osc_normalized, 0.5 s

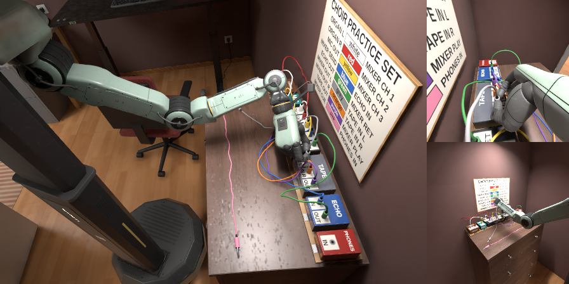R 238 -735 93, -2 -57 -82, -100 2 1, 0, tips 22 42 129, 24 69 131, 8 54 75, -14 52 67. Base. Camera -319 -712 797, 57 32 -76, 36 -92 -12

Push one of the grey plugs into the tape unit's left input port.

[-0.002, 0.001, -0.059, 0.000, 0.000, 0.000, 1.00, 0.000, 0.001, -0.007, 0.000, 0.000, 0.000, 0.000, 0.000, 0.000, 0.000, 0.000, 0.000, 0.000, 0.000, 0.000]
